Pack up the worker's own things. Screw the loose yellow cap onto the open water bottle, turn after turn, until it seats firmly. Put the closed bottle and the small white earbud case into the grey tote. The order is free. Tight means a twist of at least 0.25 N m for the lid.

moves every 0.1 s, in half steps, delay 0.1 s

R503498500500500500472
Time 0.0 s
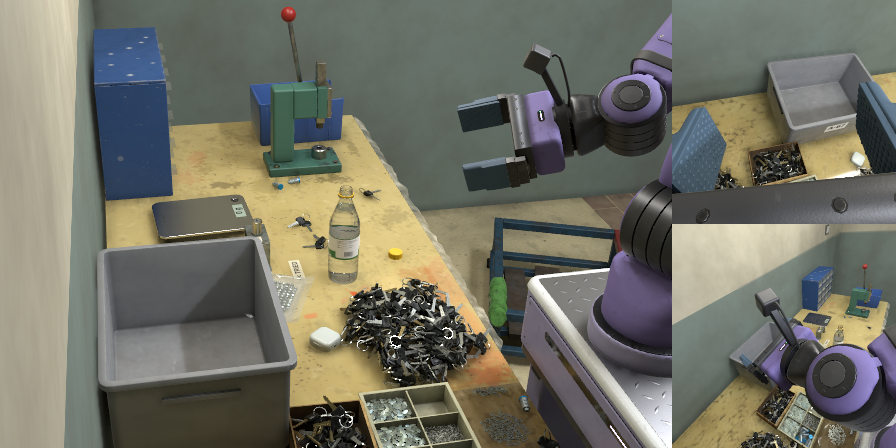C529 R540615504405529510500468595094e654552562

R492508506499502498500
R477522517497506497500
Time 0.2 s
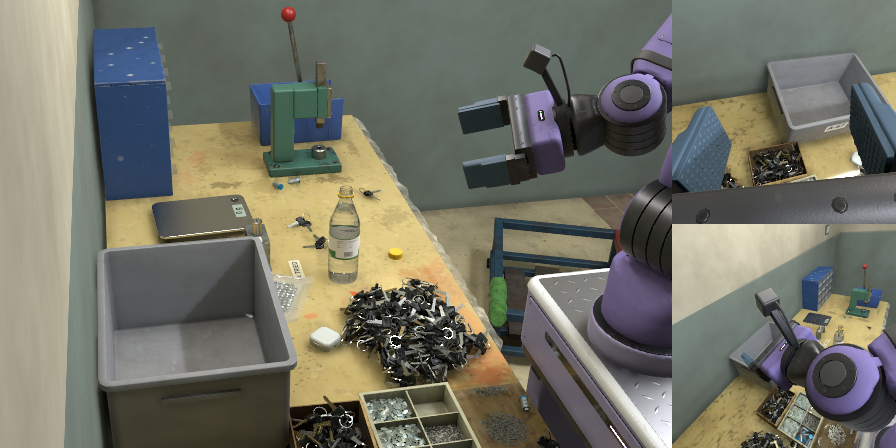C529 R540616504405529510500469595075e654552562

R459542529495510494500
R443562544489514491500
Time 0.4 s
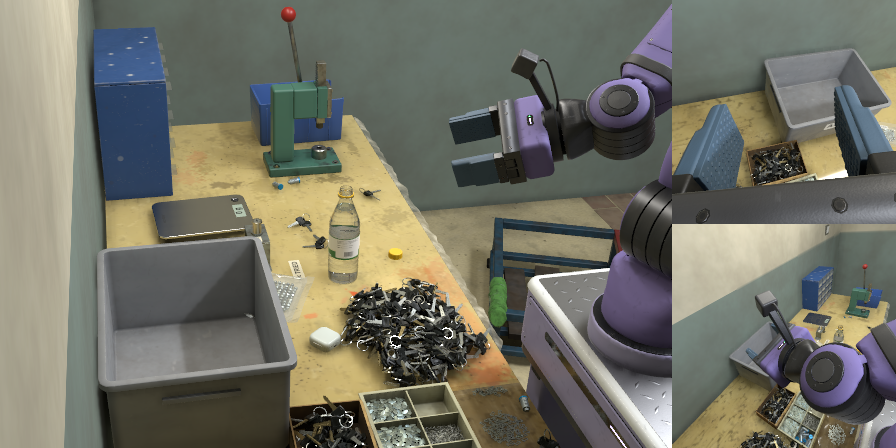C529 R536619507406531512502470595066e652551561

R435574553488516489500
R433580560488516489500
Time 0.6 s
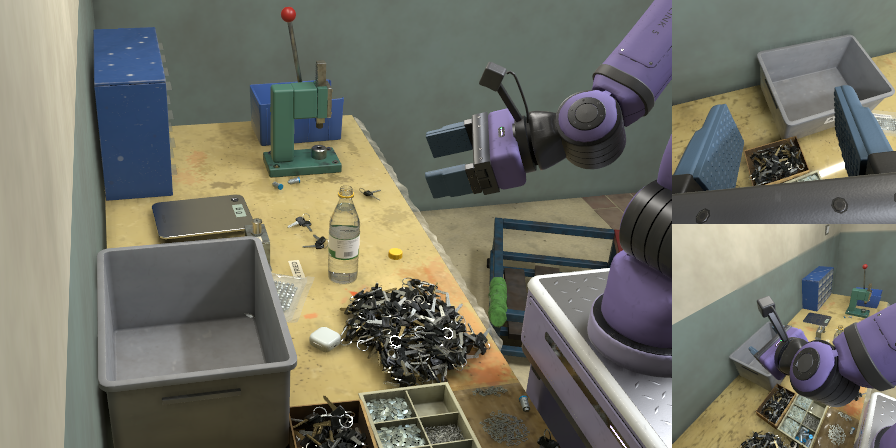C529 R529627512408536516507474596066e645549556

R435586566487518488500
R441586569487518488500
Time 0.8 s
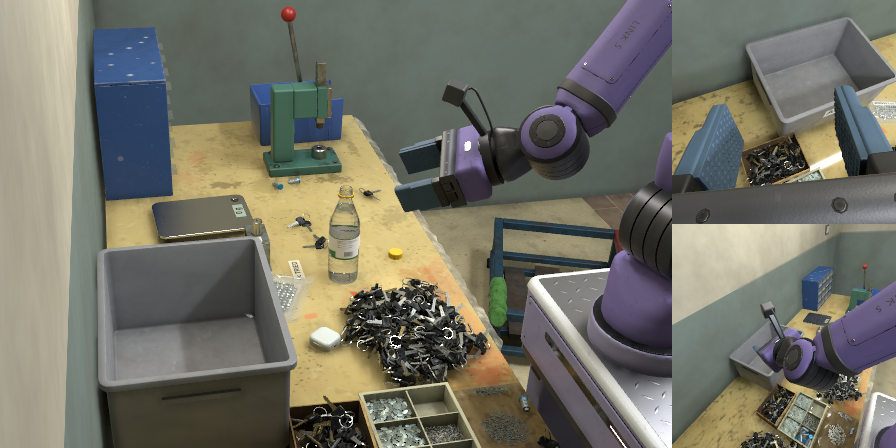C529 R519639521412542521513479597066e631547547

R446588572488518486500
R452590576488518486500
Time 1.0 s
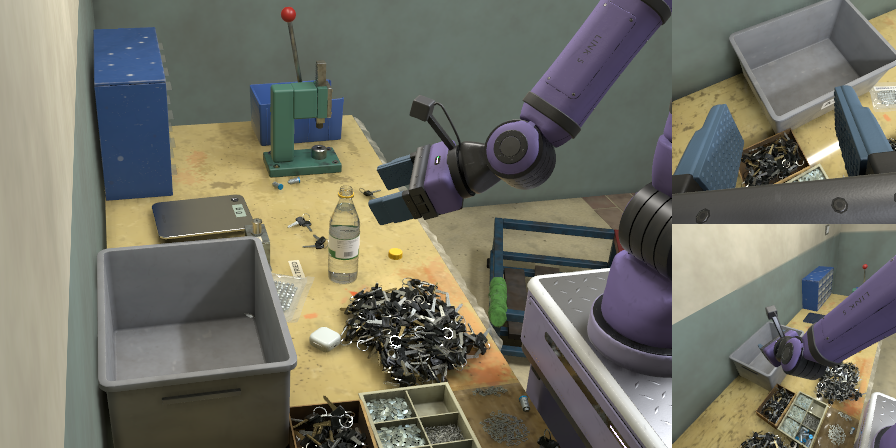C529 R515646526414546524517482597066e626547545

R457590576488518489500
R463590579488518489500
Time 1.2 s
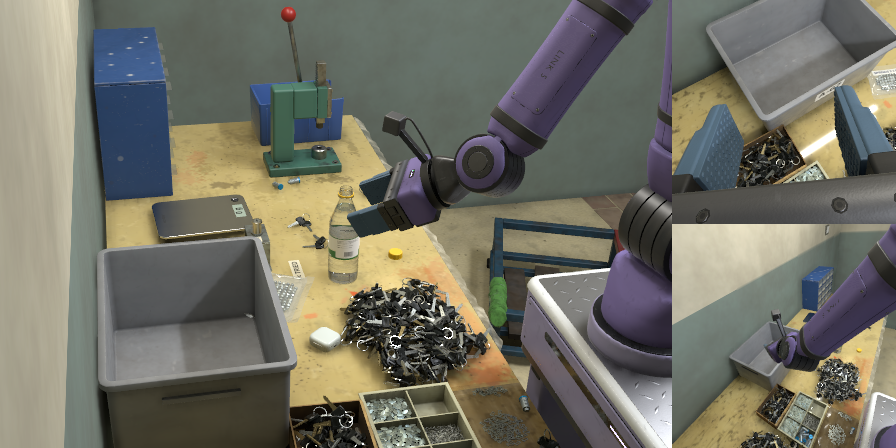C529 R509656535419552527523486596066e614548540

R471588583487518488500
R478588585487518488500
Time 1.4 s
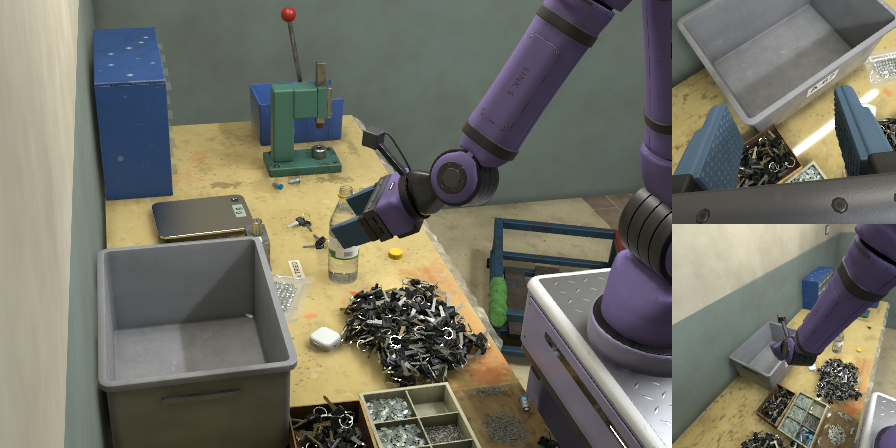C529 R505667544423557530529489595066e602550537

R485588584488518489500
R489592588488518486500
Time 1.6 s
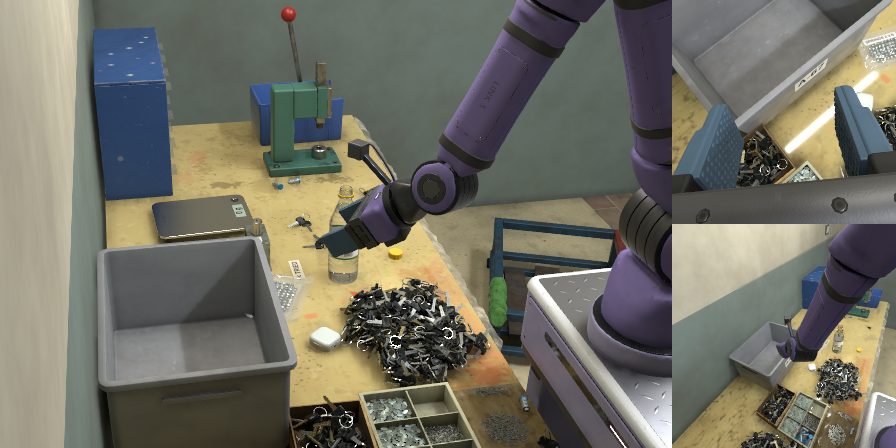C529 R502679556429563533537493593066e585555537

R496590590488518486500
R499588591487518488500
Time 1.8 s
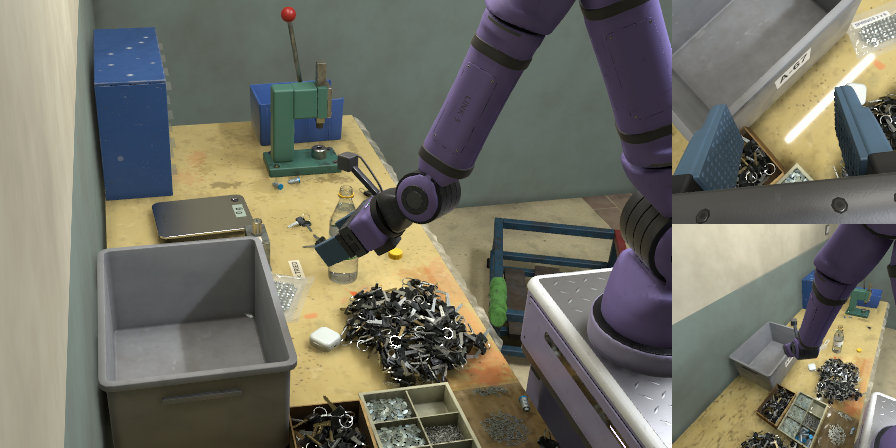C529 R501687563434567534541494591066e579558538

R500588589487518488500
R501590591488518486500
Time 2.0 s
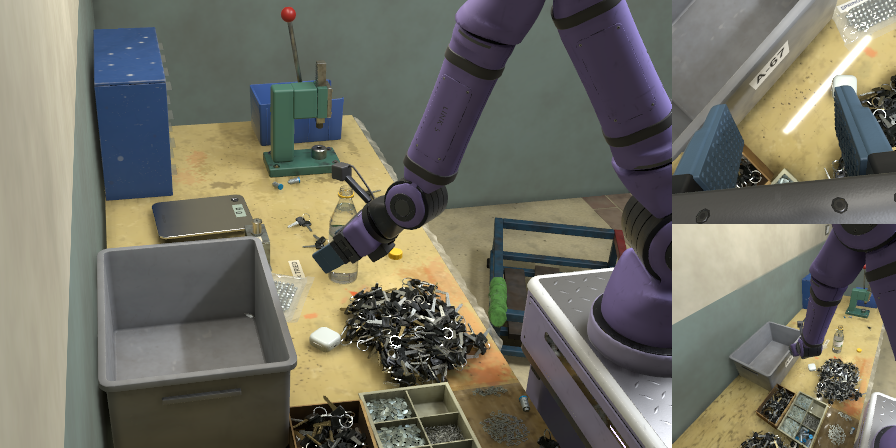C529 R501700576441573535549497587066e565565547

R501588584490516488500
R498590578488516489500e436562597
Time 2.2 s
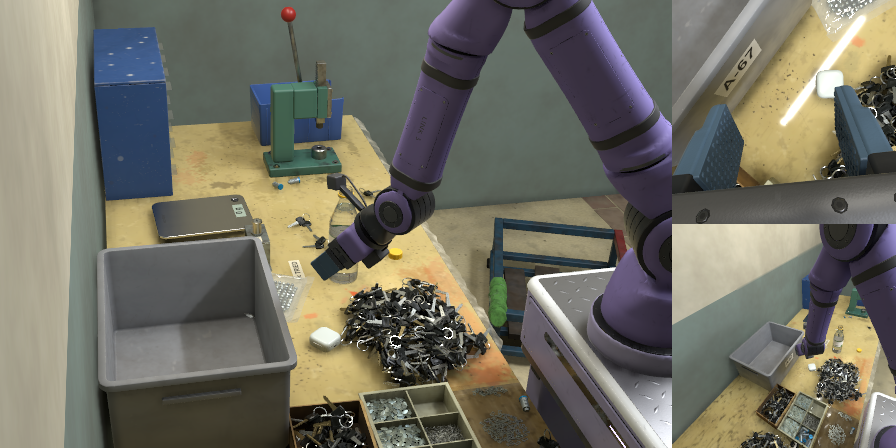C529 R500707583446576536553498585066e560569551

R496592566489514491500e447568619
R496592556494510492500e456574621
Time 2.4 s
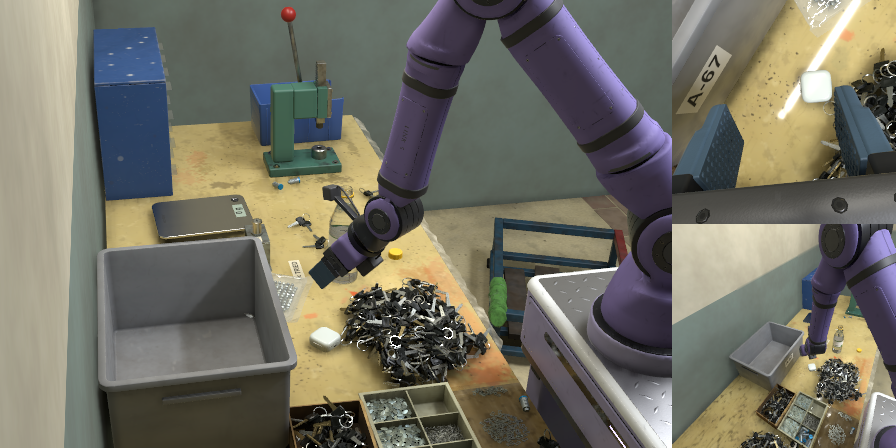C529 R500718592451580535558500581066e553576561

R492592543496506495500e456580603
R490588532e458582578
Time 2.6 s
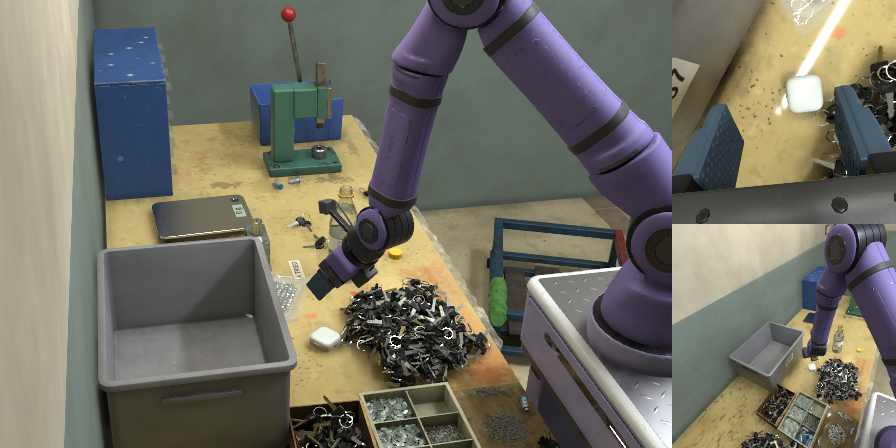C529 R499728597454582535561500579066e547584574

R493574519e469572566
R495554510e480556551
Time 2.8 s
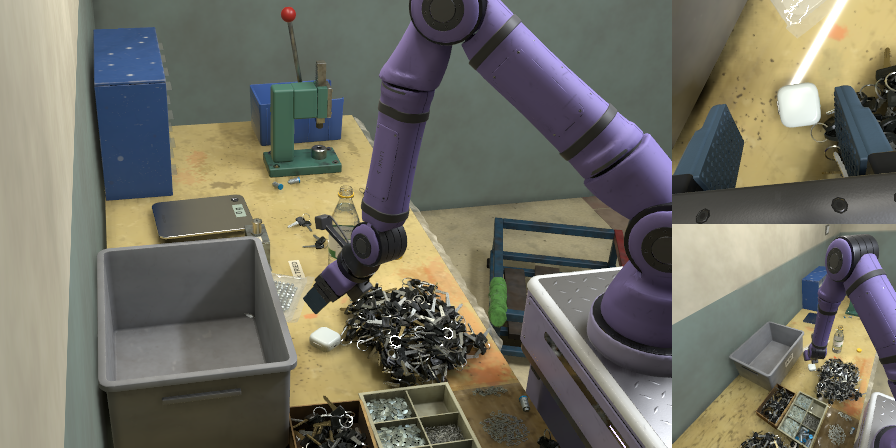C529 R497740601455582535561500579066e541597587

R497530505
hold
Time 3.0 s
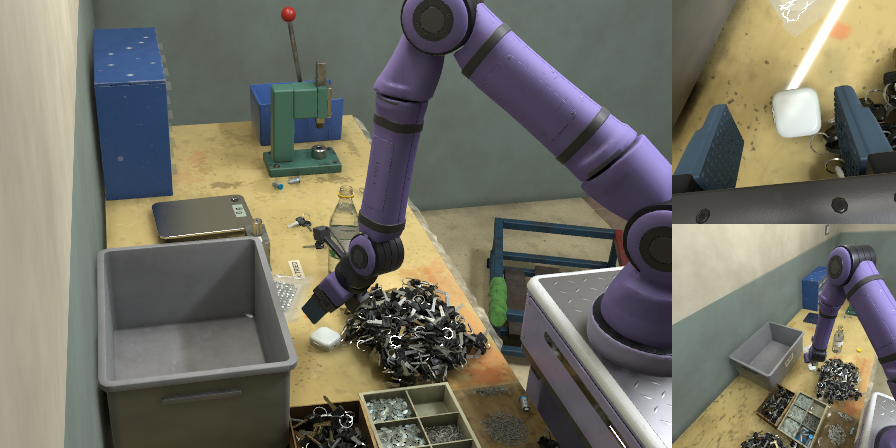C529 R497743602455582535561500579066e541599589

hold
hold
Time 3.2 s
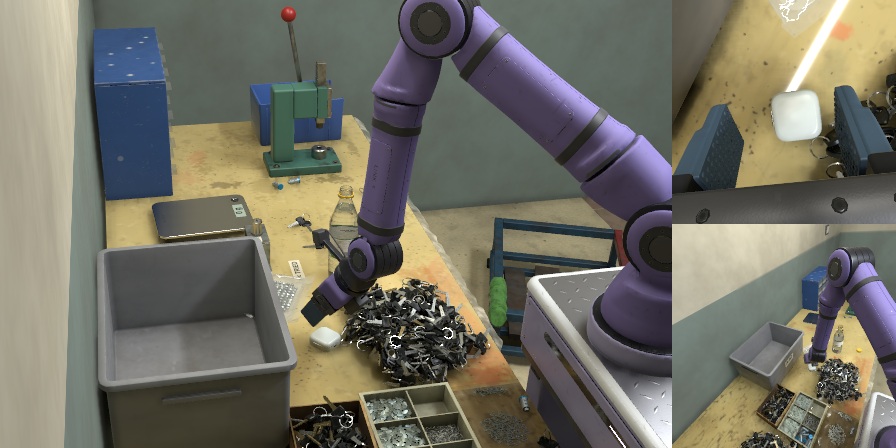C529 R497744602455582535561500579066e540601590

hold
hold
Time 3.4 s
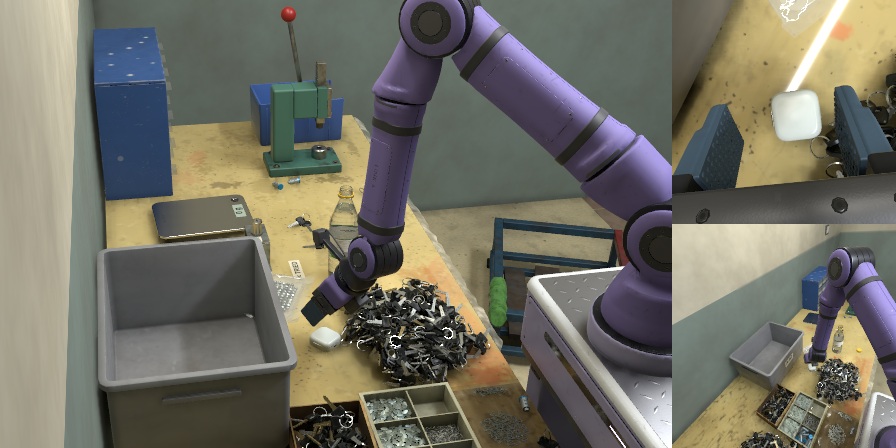C529 R497744602455582535561500579066e540601590

hold
R503494497
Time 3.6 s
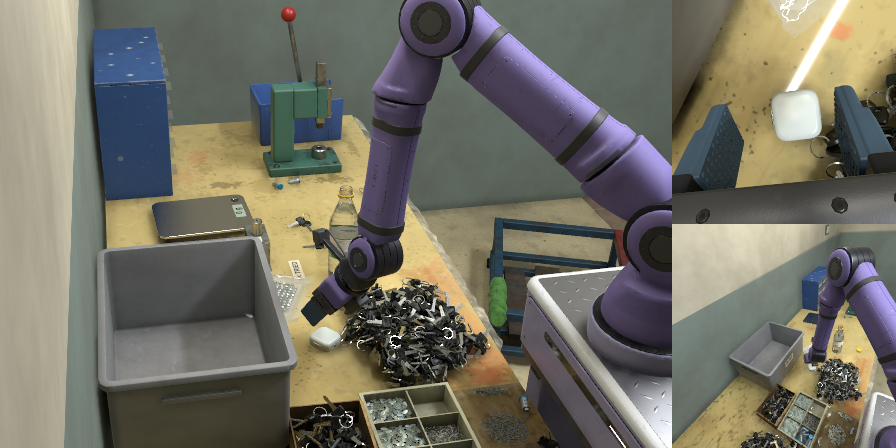C529 R497744602455582535561500579066e540601590

hold
R503496497
